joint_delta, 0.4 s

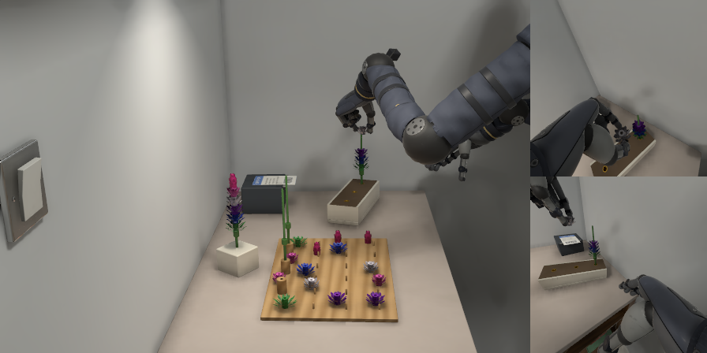R joints -33 18 -24 135 -30 -60 85, 336 -147 104, 34 37 -86, 78 -63 3, 96, tips 15 -12 123, 21 106 124, 4 106 125, -13 107 122, -28 104 102. L joints 47 15 -56 97 38 -68 53, 539 -79 225, -13 -40 -91, -95 30 0, 16, tips 15 -25 124, 15 -66 125, 7 -45 63, -10 -42 56, -22 -41 51. Torso joints 773. Camera 115 1601 652, 36 -88 -30, -93 -37 -5

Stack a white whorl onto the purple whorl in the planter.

R500499499499499500500500t500500500i500500500 L531403486399462509515485t501489498i502510497m500500500r500500500l501501501
